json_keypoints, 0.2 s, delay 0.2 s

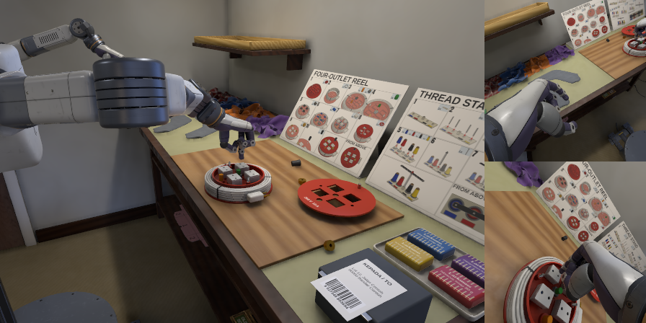R 602 -256 887, 17 -14 -98, 98 7 16, 0, tips 21 44 80, 17 47 124, 6 44 74, -10 40 66, -22 38 59. L 422 360 1029, -10 -36 -93, -97 23 2, 27, tips 15 -14 124, 21 -77 125, 6 -34 76, -9 -32 67, -20 -34 61. Base. Camera 162 -966 1225, 49 78 -39, 85 -53 0
{"right": {"points": [582.0, -239.5, 1003.7, 592.6, -257.0, 885.1, 612.3, -255.6, 888.3], "thumb": [20.9, 44.0, 80.5], "index": [17.3, 47.3, 124.4], "middle": [5.8, 43.7, 74.4], "ring": [-10.3, 40.2, 66.2], "little": [-22.2, 38.4, 59.4]}, "left": {"points": [434.2, 403.2, 1140.3, 399.2, 365.3, 1029.5, 444.9, 354.5, 1028.7], "thumb": [15.1, -13.6, 124.4], "index": [21.4, -77.0, 124.8], "middle": [5.6, -34.2, 76.3], "ring": [-9.4, -32.5, 66.7], "little": [-20.1, -34.1, 61.1]}, "base": [0.0, 0.0, 0.000]}

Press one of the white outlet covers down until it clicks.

{"right": {"points": [565.9, -271.0, 999.9, 590.9, -260.6, 882.5, 609.7, -257.7, 888.5], "thumb": [20.8, 44.0, 80.4], "index": [17.7, 47.4, 124.7], "middle": [5.8, 43.7, 74.3], "ring": [-10.4, 39.5, 66.8], "little": [-21.6, 38.1, 60.2]}, "left": {"points": [434.3, 402.8, 1141.1, 399.3, 365.0, 1030.2, 445.0, 354.2, 1029.4], "thumb": [15.3, -13.6, 124.4], "index": [21.4, -76.8, 124.8], "middle": [5.6, -33.9, 76.5], "ring": [-8.9, -32.3, 67.2], "little": [-18.8, -33.8, 61.7]}}
